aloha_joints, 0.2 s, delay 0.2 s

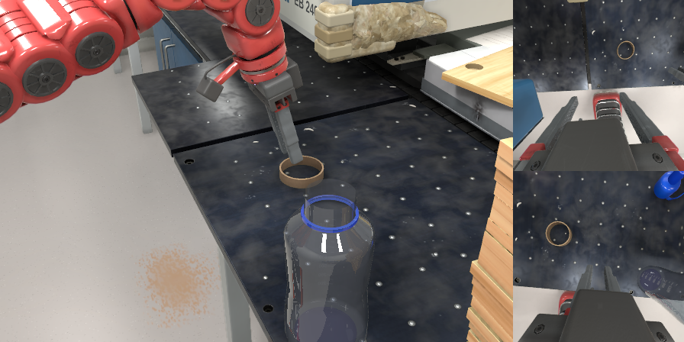R joints 55 23 -36 7 -24 -32 9, 719 -202 1057, 26 0 -97, -3 -100 0, 22. L joints -20 36 7 2 -5 -38 4, 711 78 1224, 0 0 -100, 0 -100 0, 80. Torso joints 820. Camera 404 -837 1484, 32 77 -55, 91 -40 -4
[-0.346, 0.633, 0.125, 0.029, -0.090, -0.668, 0.072, 1.00, 0.954, 0.397, -0.624, 0.126, -0.423, -0.552, 0.151, 0.27, 0.820]

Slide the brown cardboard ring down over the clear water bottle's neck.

[-0.348, 0.637, 0.126, 0.021, -0.094, -0.662, 0.074, 1.00, 0.603, 0.299, -0.497, 0.166, -0.656, -0.436, 0.191, 0.27, 0.820]
